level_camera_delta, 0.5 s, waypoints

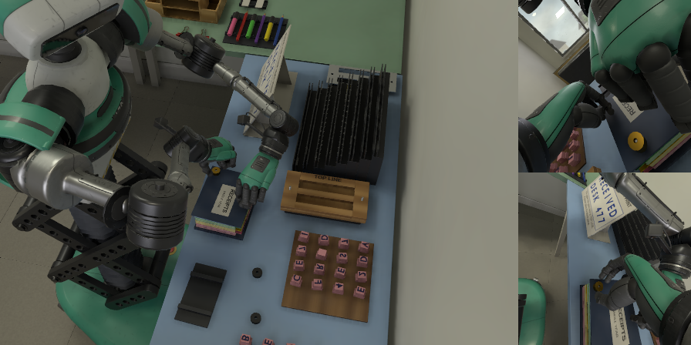R -108 1093 864, -1 100 1, 70 0 71, 27, tips 15 26 124, 24 68 125, 6 67 125, -10 40 66, -21 39 59. L -34 1107 762, -18 94 -30, 48 35 81, 0, tips 15 -62 113, 25 -45 123, 4 -43 120, -10 -42 58, -22 -42 52. Base. Camera 1184, 0 79 61, 100 0 0

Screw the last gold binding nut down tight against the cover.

R500506500500500500502t499499500i500501500m500501500r500500500l500500500 L501508502501500499501t500509507i497502499m502497503r500498497l500499497 B500500500
